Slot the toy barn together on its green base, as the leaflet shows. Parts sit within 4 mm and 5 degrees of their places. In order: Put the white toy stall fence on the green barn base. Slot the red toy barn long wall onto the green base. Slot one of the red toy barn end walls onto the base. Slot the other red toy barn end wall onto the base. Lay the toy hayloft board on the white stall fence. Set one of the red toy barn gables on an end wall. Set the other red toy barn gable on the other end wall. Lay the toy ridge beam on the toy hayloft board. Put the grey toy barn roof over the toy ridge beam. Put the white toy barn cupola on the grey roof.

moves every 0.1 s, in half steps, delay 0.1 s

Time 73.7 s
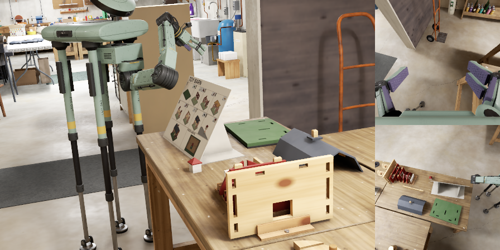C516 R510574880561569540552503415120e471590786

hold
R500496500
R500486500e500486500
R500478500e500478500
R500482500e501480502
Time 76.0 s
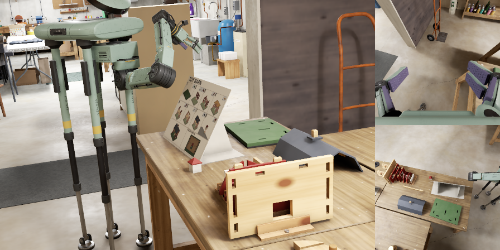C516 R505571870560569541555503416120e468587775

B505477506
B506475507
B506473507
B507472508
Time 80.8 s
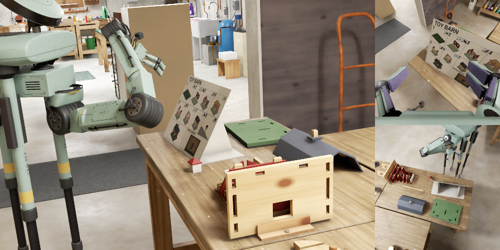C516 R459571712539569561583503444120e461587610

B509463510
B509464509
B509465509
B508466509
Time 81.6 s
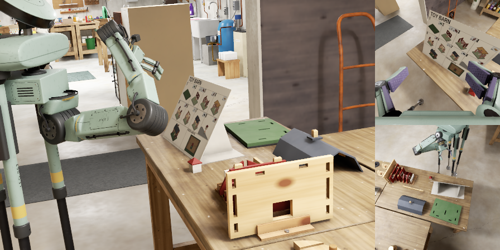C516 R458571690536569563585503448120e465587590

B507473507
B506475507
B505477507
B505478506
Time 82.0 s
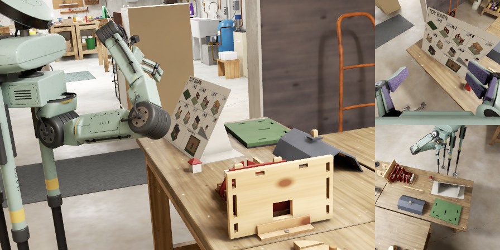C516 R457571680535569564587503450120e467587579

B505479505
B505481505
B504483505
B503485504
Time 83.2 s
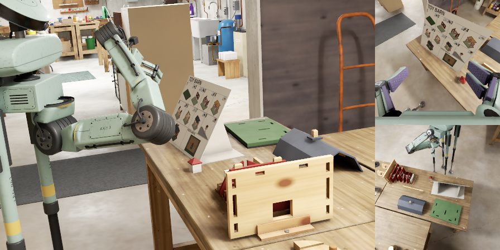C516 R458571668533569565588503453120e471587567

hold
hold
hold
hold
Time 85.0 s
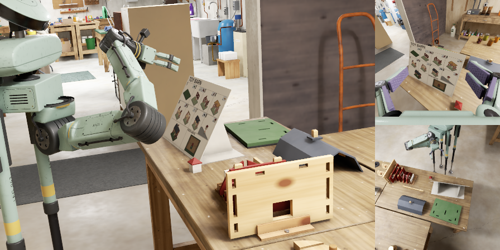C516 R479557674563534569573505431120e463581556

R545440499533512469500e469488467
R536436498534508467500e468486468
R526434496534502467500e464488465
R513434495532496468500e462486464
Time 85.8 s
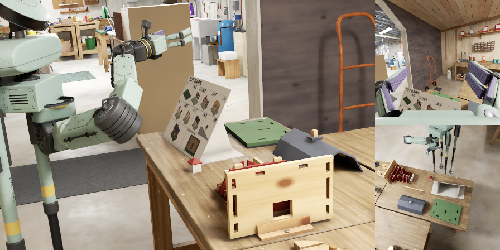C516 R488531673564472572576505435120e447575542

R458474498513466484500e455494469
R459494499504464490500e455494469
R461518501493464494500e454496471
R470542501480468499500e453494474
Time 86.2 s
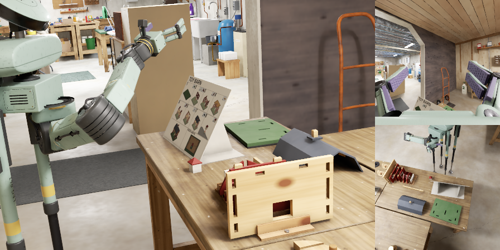C516 R481526673544460580588501452120e440573537

R483566496473474507500e451494475
R498586490464482512500e450492477
R515600479458492519500e451494479
R530608466455502522500e452492483
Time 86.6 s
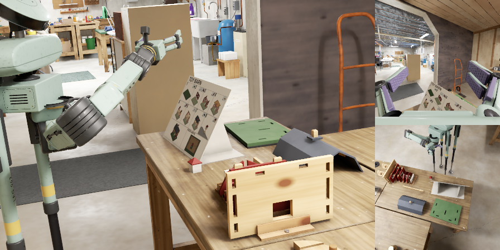C516 R477542672529482594596498471120e427572531

R545614452455512527500e452490483
R552612438456520529500e454488486
R562610423457530528500e454488488
R566602408459538527500e455486490
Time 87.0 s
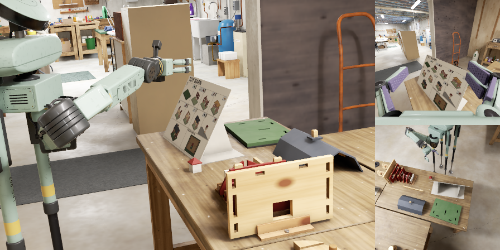C516 R485563663536513592593505463120e420571528

R566590396463544526500e457486494
R563578390469546524500e459486495
R557566386473548519500e462486498
R550550389478548515500e467486498
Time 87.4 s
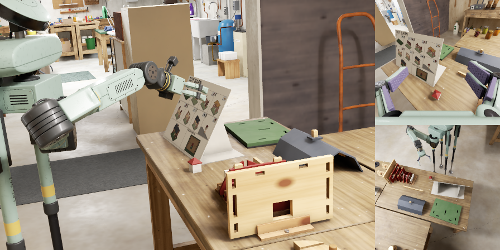C516 R499583641555544571576509436120e411570526

R543540392481546512500e471488499
R536532397485544510500e474488500
R529522406488540507500e477488501
R523514417489534505500e481490501
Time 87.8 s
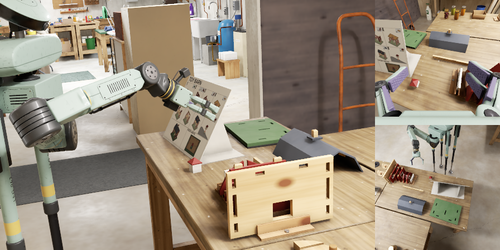C516 R508592618569557543550505413120e404569525

R516510433493528503500e486492502
R510506451494522502500e490492502
R508504467496516500500e494494502
R503502481497508499500
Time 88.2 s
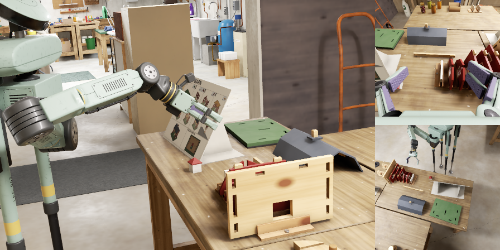C516 R511595603575561525530501405120e401568525

hold
hold
hold
hold
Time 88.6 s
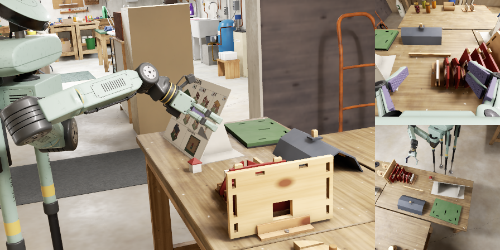C516 R512595600576561521527500404120e400568525

R503502501498500501500
R512516504498500505500
R522532506496502512460e545506504
R532546509496502517460
R537556511495500519460
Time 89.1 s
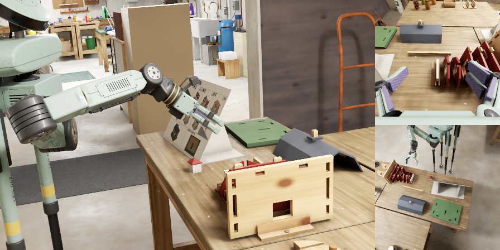C516 R515599601572566519526500403119e408568526

R542566513494500522460e580514515
R546578514492500523460e593534516
R544584512493500520460e584532520
R532576509494500517460e560520519
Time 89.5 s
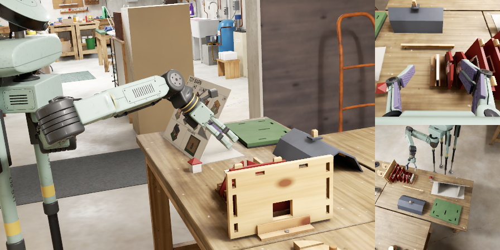C516 R524614604561578517526500404089e425573530

R517558506496502510460
R508540503498502505460
R503522501498500501464
hold
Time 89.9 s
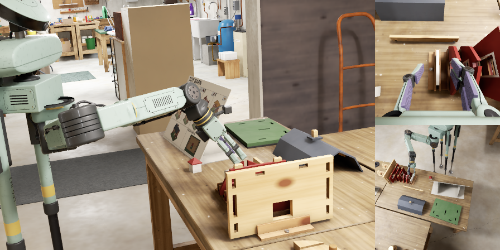C516 R528625605555582514526499403057e431575532

R499500498500500500500
hold
hold
hold
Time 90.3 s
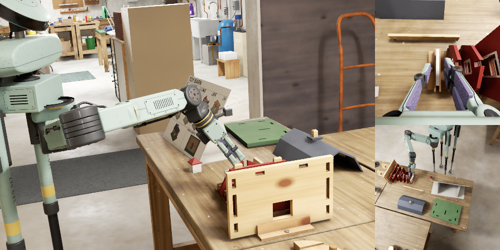C516 R528626605555582514526499403030e431575532

R505516502
R510534503
R515546505
R515548505
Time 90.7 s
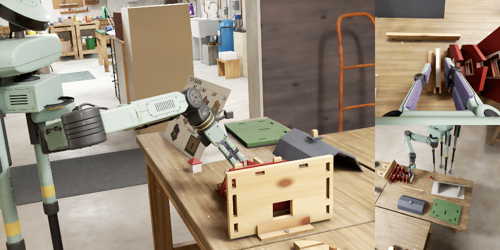C516 R529631605555582514526499403030e433578532

R512542504
R510532503
R505518502
hold
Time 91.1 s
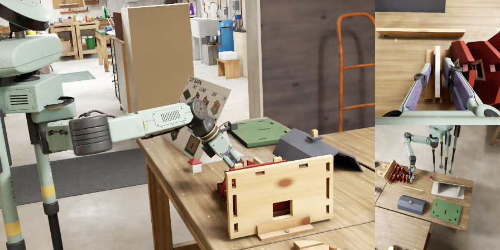C516 R532639606555582514526499403030e436581532

R500500500
R499500498500500500470
hold
R500500500
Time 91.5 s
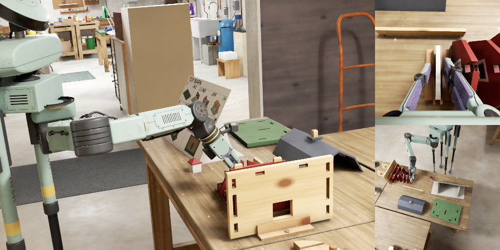C516 R532639606555582514526499403026e435582532

hold
hold
hold
hold
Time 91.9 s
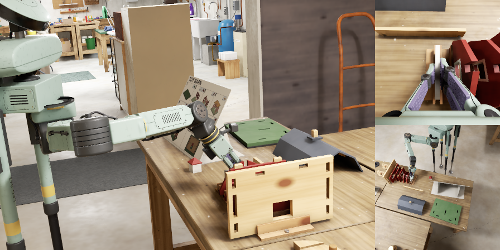C516 R532639606555582514526499403009e435582532

hold
hold
hold
R500480500
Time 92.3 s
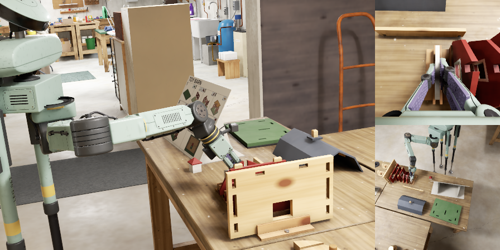C516 R532639606555582514526499403008e435582532

R500456500
R500432500
R500418500
R500416500
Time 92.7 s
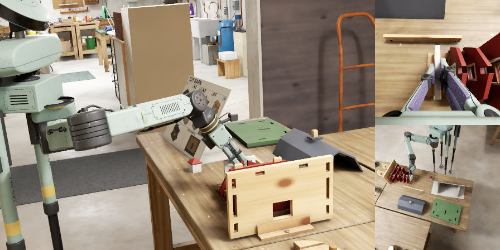C516 R532626606555582514526499403008e434575533

R500422500
R502438499
R500458500
R500480500
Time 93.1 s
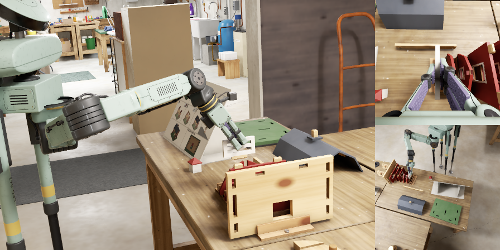C516 R532613606555582514526499403008e433570535

hold
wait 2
R500500500 B502501500
B509505500
B519510500
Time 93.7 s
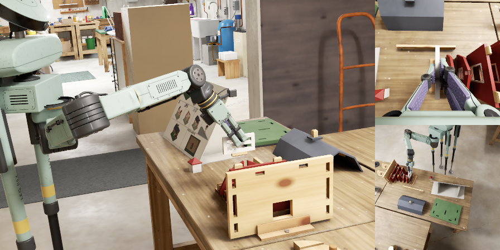C516 R532612606555582514526499403008e433570535

B530516500
B539520500
B547524500
B552527500
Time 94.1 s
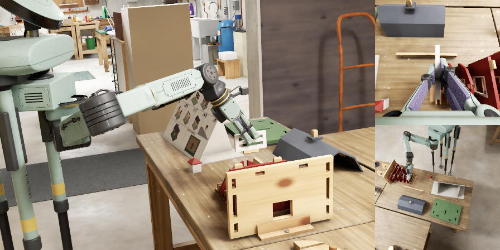C516 R544612610555582514526499403008e445570539

B556530499
B559531499
B561532500
B559531500
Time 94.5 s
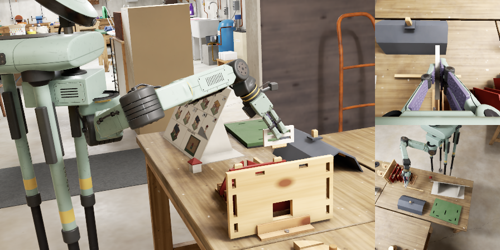C516 R569612620555582514526499403008e470570549

B555529500
B550526499
B545523500
B537519500
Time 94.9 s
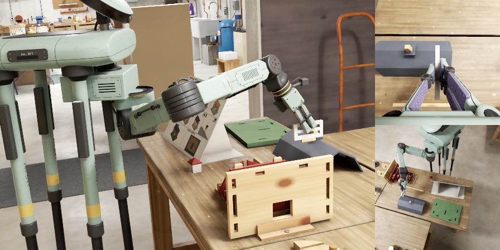C516 R597612630555582514526499403008e500569560

B528514500
B518509500
B507504500
hold
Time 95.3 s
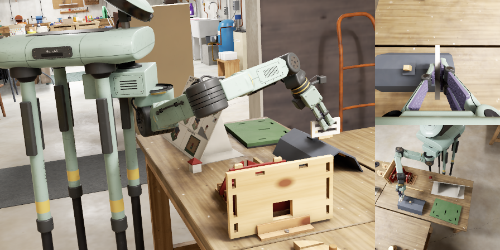C516 R608612634555582514526499403008e509569564

hold
hold
hold
hold
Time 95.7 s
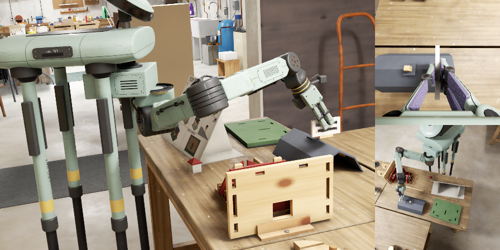C516 R607612634555582514526499403008e508570563

hold
R495492519
R488484544
R480476568e537500522
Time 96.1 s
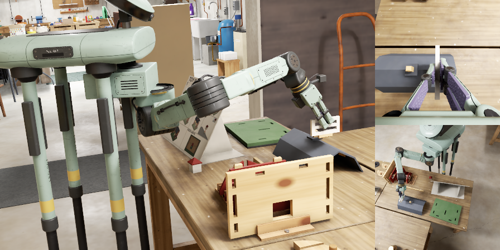C516 R606610638555582514526499403008e510568565

R476472585500502500500e547500531
R474480597e557502539
R471490604e563502548
R471502609e563496554
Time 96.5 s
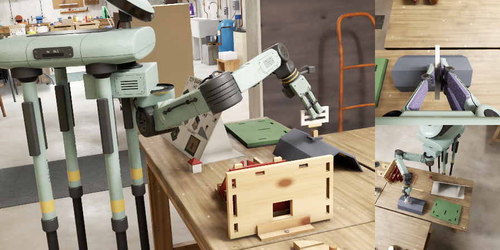C516 R602606655555582513525499403008e518568570

R471512609e565502560
R469518605502502499500e568514565
R470522607e563510571
R472522606e556494579
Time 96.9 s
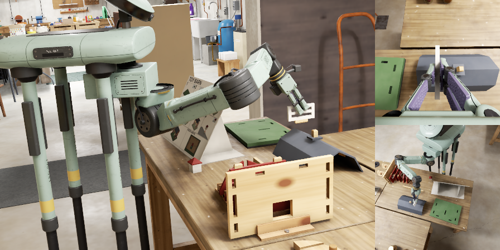C516 R595610681556582513524500403008e535569586

R470524607e552492587
R470524607e559520593
R471524604500502500500e556526596
R470526607
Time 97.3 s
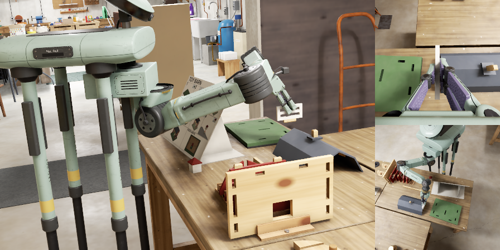C516 R589615703555582513523500403008e547571606

R469524605
R469522603502500499500
R469522605
R472524606502502499500
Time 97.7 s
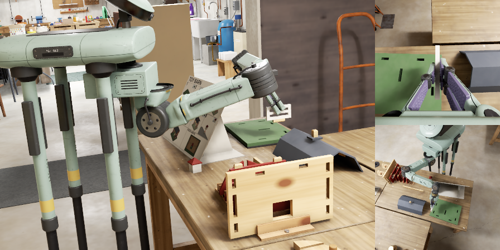C516 R583620726556582512522500402008e553571628

R470524603
R471522600
R475522592
R478528578502500499500
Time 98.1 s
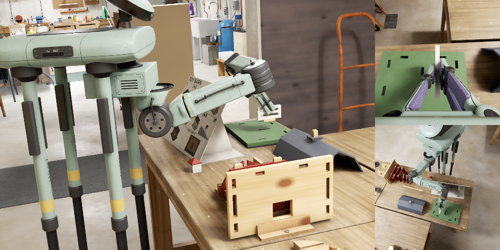C516 R578624744556582512521500402008e554573645

R484536561
R491540536
R497536514
R499524503
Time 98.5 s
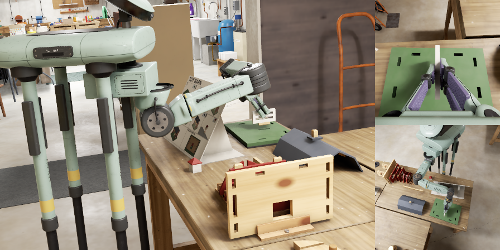C516 R575633756556582512521500402008e553578659

hold
hold
hold
R500502500
R500506500499502503500
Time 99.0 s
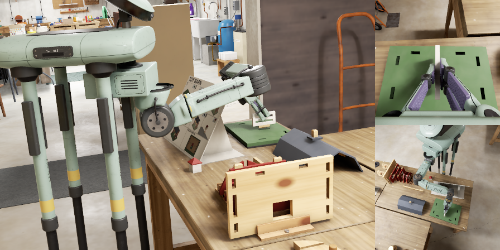C516 R575634756556582512521500402008e553578659

R499510498
R499510498
R502510499
R502510499
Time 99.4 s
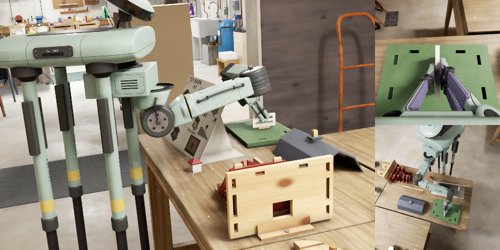C516 R575636755555582511520500402008e554579659

R500510500
R500510500
R500512500
R500512500
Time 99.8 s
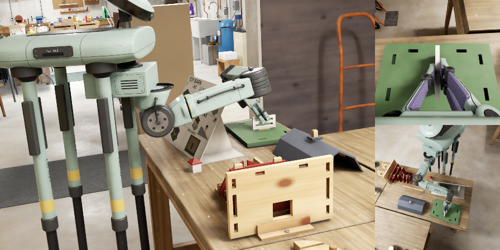C516 R575638755555582511520500402008e554580659

R500508500
hold
hold
R500500500
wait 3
R500500500500500500522
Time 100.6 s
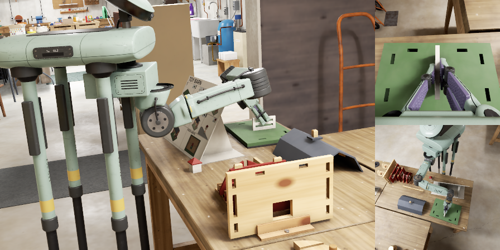C516 R575639755556582511520500402008e554581659

hold
hold
hold
hold
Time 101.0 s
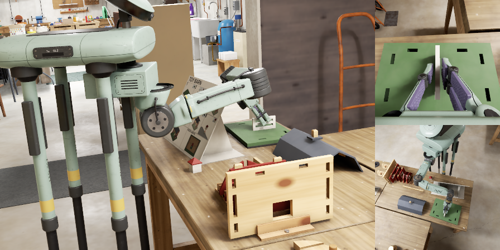C516 R575639755556582511520500402024e554581659

hold
hold
hold
R493482499
R486460497
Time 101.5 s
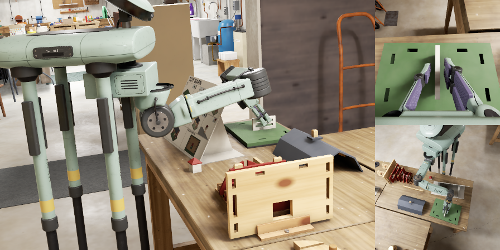C516 R575638755556582511520500402030e554580659

R479436496
R477426492
R479432476
R483444457500498500500
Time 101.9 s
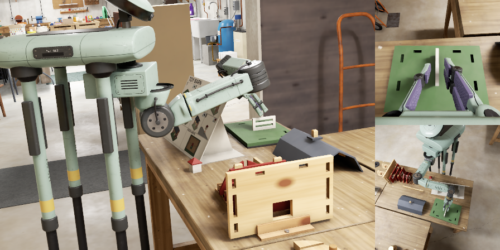C516 R570624753556582512520500402030e552573657

R486458434499498503500
R490466416
R491470402499500503500
R490470396498500505500
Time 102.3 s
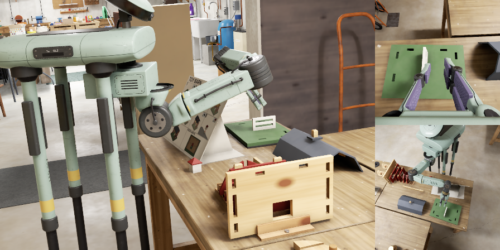C516 R568616739555583512521500402030e553569646

R490468394498500505500
R491466392498500505500
R489468392498500505500
R489470392498500505500e476506398
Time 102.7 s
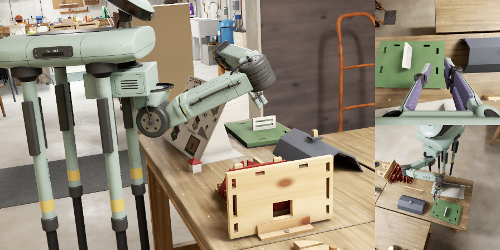C516 R565608714552585512522501402030e549565618

R491472392498500505500e472514399
R490476390498500505500e467520397
R490482390498500505500
R489486388496500506500
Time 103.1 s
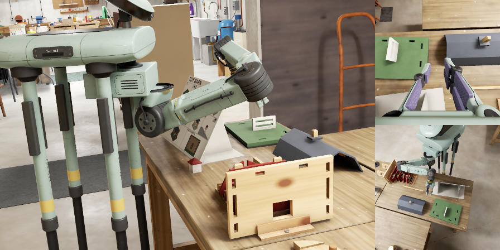C516 R562603694550586512523501403030e544568602

R489492388
R490498390498500505500e423516395
R489500388498500505500e411516398
R488498386498500505500e411530409
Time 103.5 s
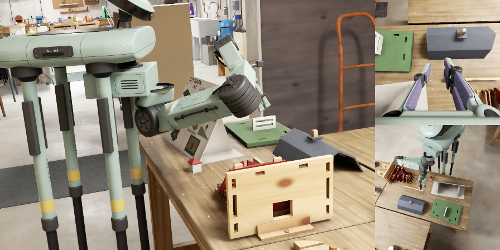C516 R559602667547588511523500403030e526574574

R487500389498498505500e397528412
R488500386499500507500e395532422
R487498389498500505500e400540435
R489498388498500505500e391532443
